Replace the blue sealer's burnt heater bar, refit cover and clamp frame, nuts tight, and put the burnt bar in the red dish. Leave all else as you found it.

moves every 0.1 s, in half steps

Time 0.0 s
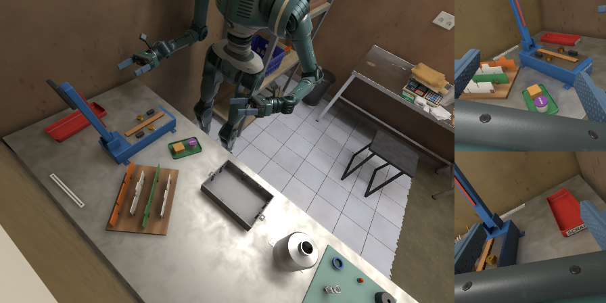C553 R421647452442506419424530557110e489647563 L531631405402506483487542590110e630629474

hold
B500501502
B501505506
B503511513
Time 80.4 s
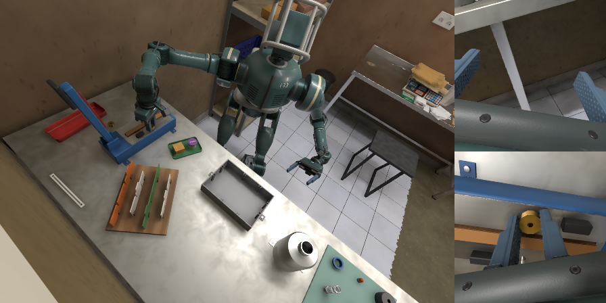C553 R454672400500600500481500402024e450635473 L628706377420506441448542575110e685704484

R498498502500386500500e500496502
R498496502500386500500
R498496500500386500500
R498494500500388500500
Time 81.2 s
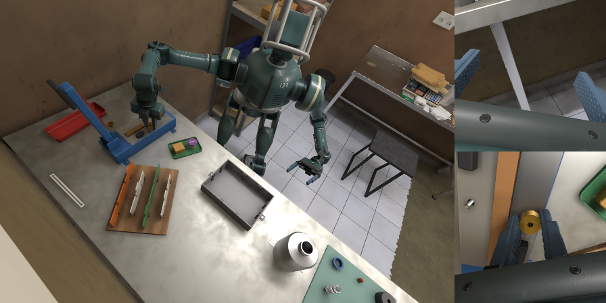C553 R454671400500600500598500479024e450635473 L628706377420506441448542575110e685704484

R500498500500476500500
hold
hold
R500490500500504500500
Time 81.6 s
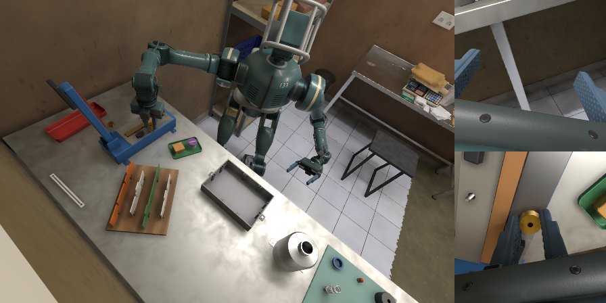C553 R454671400500600500599500490024e450635473 L628706377420506441448542575110e685704484

R500480500500508500500
R502472500500512500500
R503468495500516500500
R511468473500524500500
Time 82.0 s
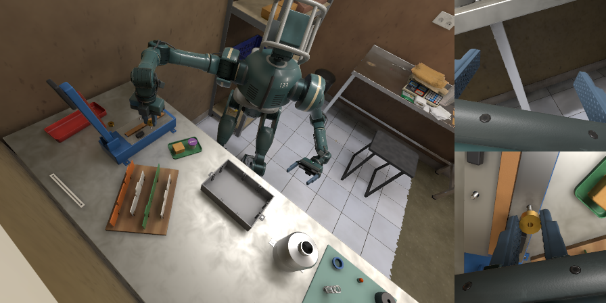C553 R455665399500600500598500479024e451633472 L628706377420506441448542575110e685704484

R521472451500530500500
R528484433500534500500
R531498429500536500500
R531516429500538502500
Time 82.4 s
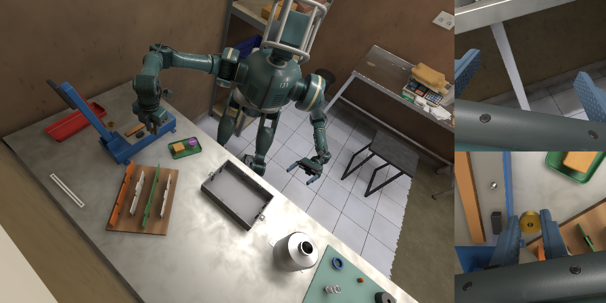C553 R461663385500600500589500455024e455629459 L628706377420506441448542575110e685704484

R526532436500538502500
R518552456498536500500
R511570473498536500500
R506578489498538500500
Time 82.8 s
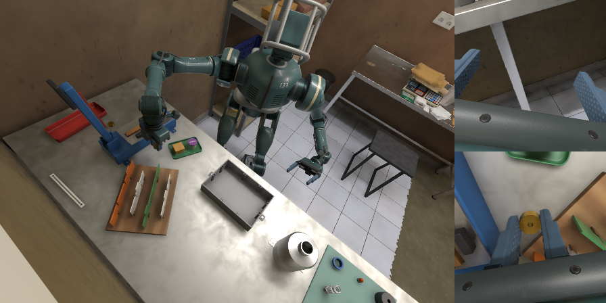C553 R464675377499600500574501432024e459632451 L628706377420506441448542575110e685704484

R503576495500536500500e494520503
R500564500500528500500
R500546500500520500500
R500532500
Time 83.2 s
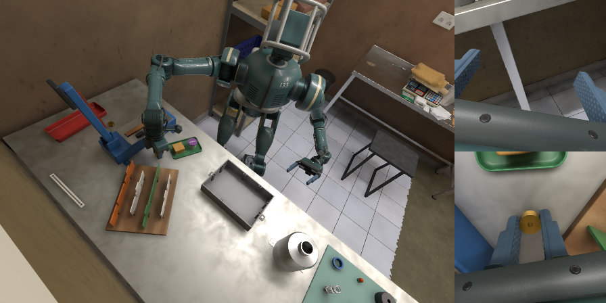C553 R465687376499600500560501420024e458636451 L628706377420506441448542575110e685704484

R500520500
R500512500
R498506502500502500512
R498502500
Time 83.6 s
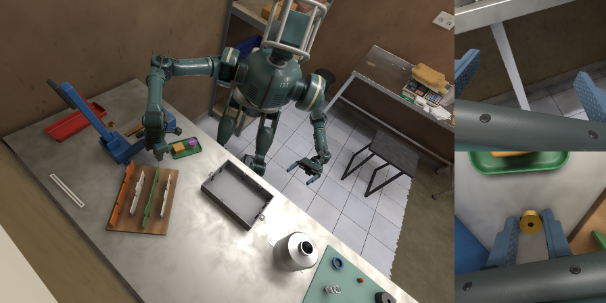C553 R464690377499600500559501419029e458637452 L628706377420506441448542575110e685704484

hold
hold
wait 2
R500500500500538500500
R500500500500576500500
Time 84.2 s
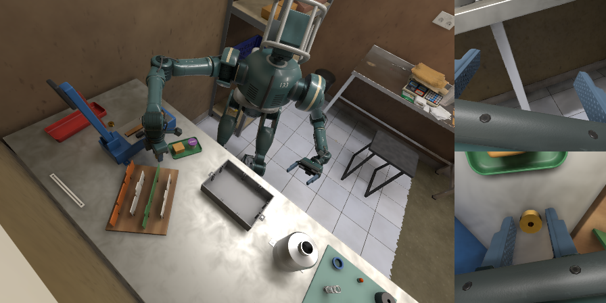C553 R464690376499600500551501414036e458637451 L628706377420506441448542575110e685704484

R500498500500594500500
R500498500500596500500
R500498500500596500500
R500500500500594500500e501490504
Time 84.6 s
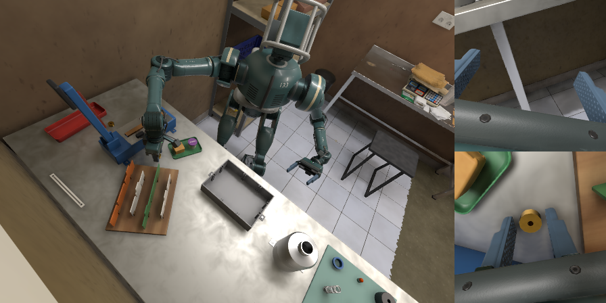C553 R464689376499600501483500401036e458637451 L628706377420506441448542575110e685704484

R502500500500594500500
R502498500500596500500
R500500500500596500500
R500500502500596500500
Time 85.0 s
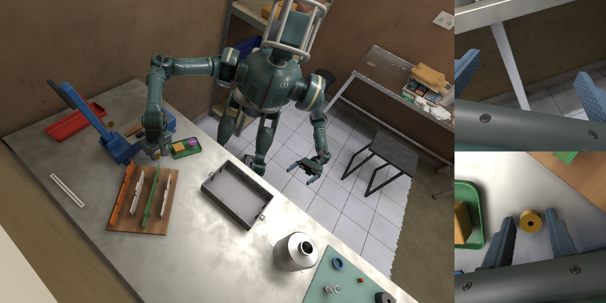C553 R464689376500600501424500435036e458636451 L628706377420506441448542575110e685704484

R500500500500596500500
R500496500500588500500
R500488500500556500500
R500476500498522500500
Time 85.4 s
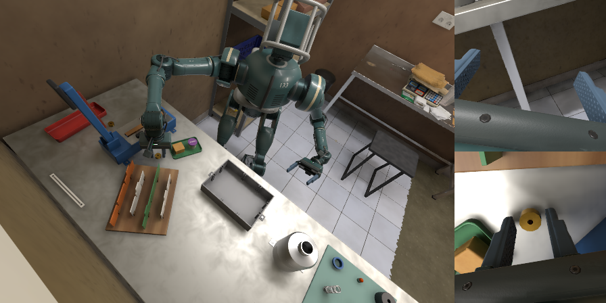C553 R464689377500600501401500486036e458636451 L628706377420506441448542575110e685704484

R498462498488512502500
R496452499479518506500
R494446501473522507500
R493448505473524507500
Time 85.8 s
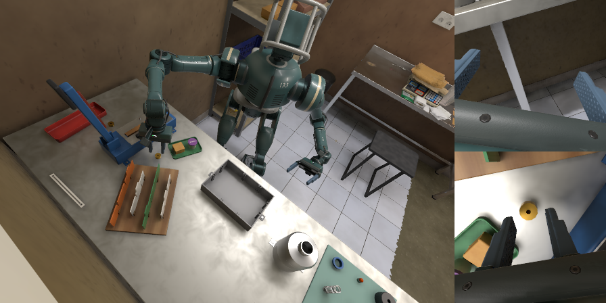C553 R464679376496599488400496501036e455633457 L628706377420506441448542575110e685704484

R488452512473524507500e483488550
R485454519473522509500
R483462528473522509500
R478470533473524507500
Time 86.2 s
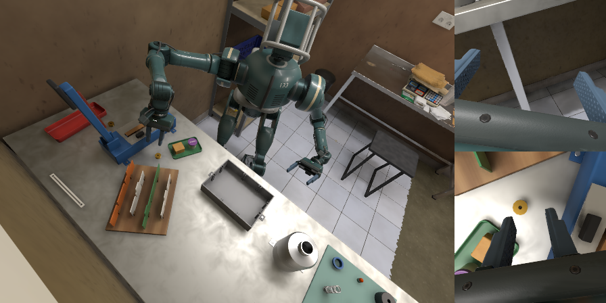C553 R461670380487595471402492517036e452632469 L628706377420506441448542575110e685704484

R475478538475524507500
R475484539475522507497
R475490541473522509500
R474494544473522509500
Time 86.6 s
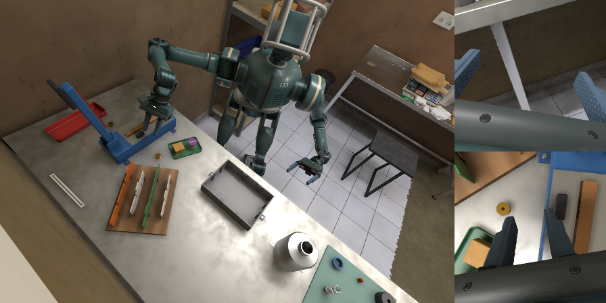C553 R455665389474585455408492538033e449637484 L628706377420506441448542575110e685704484

R474496544475522507500
R474498544475524507500
R474498544473524507500
R474498544473522507500
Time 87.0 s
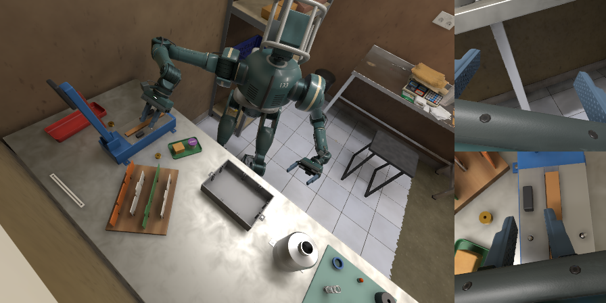C553 R450665398461573444416496554033e449644498 L628706377420506441448542575110e685704484

R481502536479518506500
R487508525485514505500
R492506512 L500500500
hold
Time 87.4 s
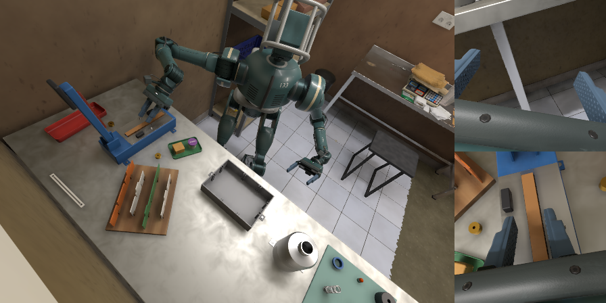C553 R447665404453565440422501563033e451648507 L628706377420506441448542575110e685704484

R500500500
hold
R500502500500500500495
R498508500500502502500
R498516500
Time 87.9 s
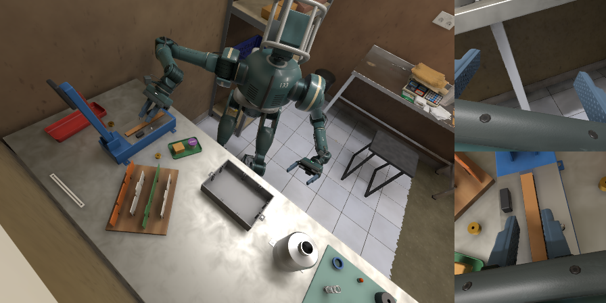C553 R446666404452565441422500563028e451648507 L628706377420506441448542575110e685704484

R500520500
R500524500
R498522500
R500518500
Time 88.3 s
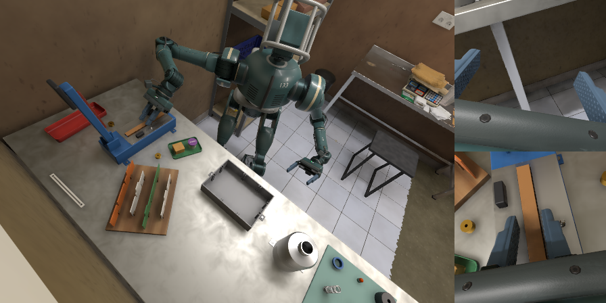C553 R446670404451564441423500563028e451648508 L628706377420506441448542575110e685704484

R500510500
hold
hold
R500500500500500500495
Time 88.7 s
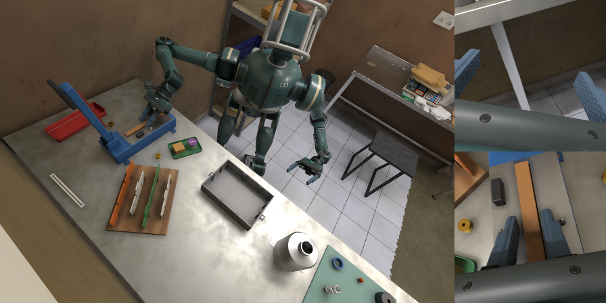C553 R446672404451564441423500563028e451648508 L628706377420506441448542575110e685704484

hold
hold
R500500500500500500495
hold
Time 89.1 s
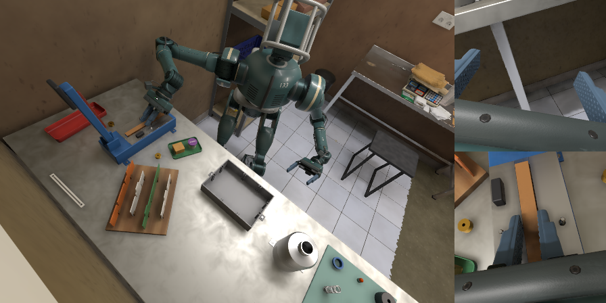C553 R446672404451564441423500563019e451648508 L628706377420506441448542575110e685704484

R500500500500500500495
hold
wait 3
R500490500
R500478500
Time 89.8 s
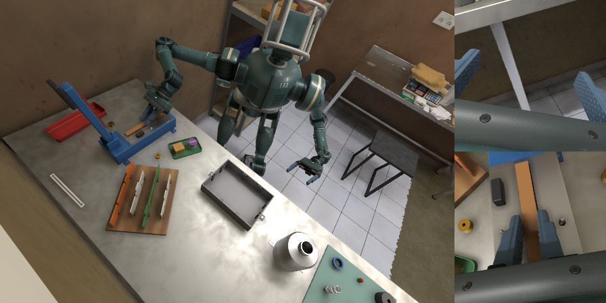C553 R446672404452565441423500563018e451648508 L628706377420506441448542575110e685704484

R500464500
R500460502
R491458518
R483462538
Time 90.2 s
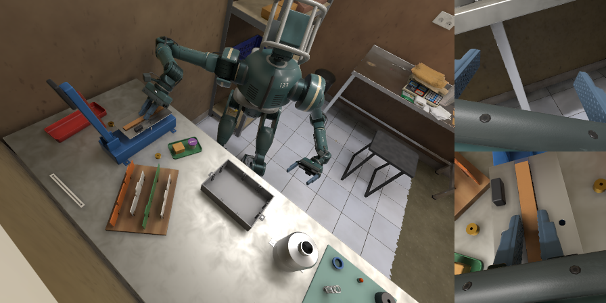C553 R445663407452565441423500563018e451648508 L628706377420506441448542575110e685704484

R475476558e519532547
R470488567
R469496569
R469500571
